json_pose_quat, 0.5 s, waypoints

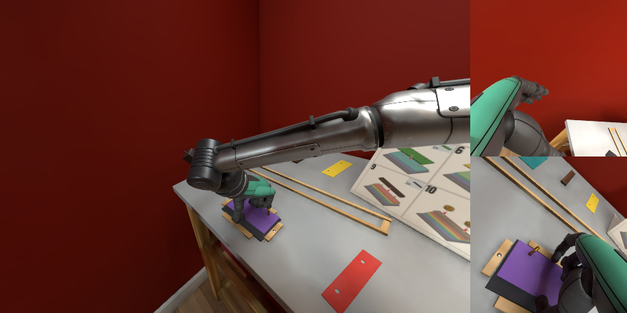R 553 71 8, 1 0 -100, 82 -57 1, 34, tips 15 14 111, 16 80 111, 6 45 63, -10 43 56, -22 42 51. L 340 349 333, 72 -40 -57, -43 -90 9, 96, tips 15 12 123, 21 -106 124, 4 -106 125, -13 -107 122, -28 -104 102. Base. Head 14 6. Camera 263 22 320, 86 23 -46, 22 -97 -9
{"right": {"position": [0.553, 0.071, 0.008], "rotation": [0.003, 0.887, 0.463, 0.004], "gripper": 0.034, "thumb": [0.015, 0.014, 0.111], "index": [0.016, 0.080, 0.111], "middle": [0.006, 0.045, 0.063], "ring": [-0.010, 0.043, 0.056], "little": [-0.022, 0.042, 0.051]}, "left": {"position": [0.340, 0.349, 0.333], "rotation": [0.141, 0.868, -0.173, 0.444], "gripper": 0.096, "thumb": [0.015, 0.012, 0.123], "index": [0.021, -0.106, 0.124], "middle": [0.004, -0.106, 0.125], "ring": [-0.013, -0.107, 0.122], "little": [-0.028, -0.104, 0.102]}, "base": [0.000, 0.000, 0.000], "head": [0.236, 0.105]}

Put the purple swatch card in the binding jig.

{"right": {"position": [0.553, 0.071, 0.021], "gripper": 0.038, "thumb": [0.015, 0.010, 0.116], "index": [0.016, 0.084, 0.117], "middle": [0.006, 0.045, 0.065], "ring": [-0.010, 0.043, 0.057], "little": [-0.022, 0.042, 0.050]}}
